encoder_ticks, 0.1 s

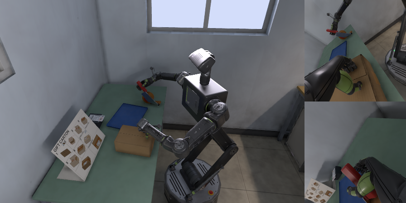R joints 131 132 -123 68 137 -57 22, 258 -670 171, 78 62 -9, 51 -72 -47, 56, tips 15 11 125, 21 82 125, 4 82 125, -12 83 122, -28 85 110. L joints 67 17 -79 86 97 -67 -53, 401 -65 119, 0 -1 -100, 41 91 -1, 43, tips 15 -21 124, 21 -79 125, 4 -79 125, -12 -80 122, -28 -82 110. Torso joints 427. Base. Camera 744 988 1177, -28 -77 -57, -94 35 -1
3536,3553,648,2822,3608,1402,2295,56,15,11,125,21,82,125,4,82,125,-12,83,122,-28,85,110,2813,2239,1146,3030,3150,1285,1446,43,15,-21,124,21,-79,125,4,-79,125,-12,-80,122,-28,-82,110,427,0,0,2048

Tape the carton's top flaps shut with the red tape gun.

3532,3565,634,2885,3597,1446,2319,56,15,11,125,21,82,125,4,82,125,-12,82,122,-28,84,110,2809,2241,1140,3026,3143,1286,1442,48,15,-16,124,21,-78,126,4,-79,125,-12,-80,122,-28,-82,110,426,0,0,2048
